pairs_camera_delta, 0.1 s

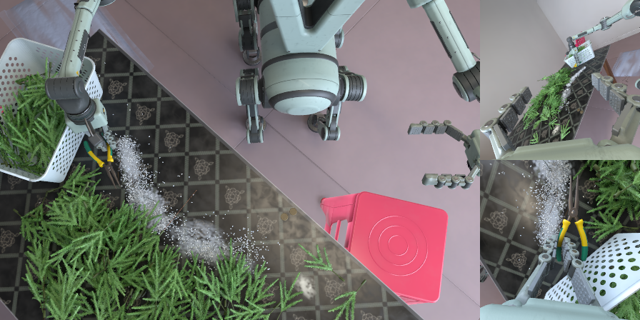R -354 -44 1067, 6 44 90, -96 27 -7, 11. L 346 -14 789, -100 0 8, 5 -78 63, 116. Camera 1095, 0 -26 -97

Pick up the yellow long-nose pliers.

R: position x=+17 y=+7 z=+2 rotation rx=+0.0 ry=-1.5 rz=-5.6 grip=-11 | L: position x=+0 y=+0 z=+0
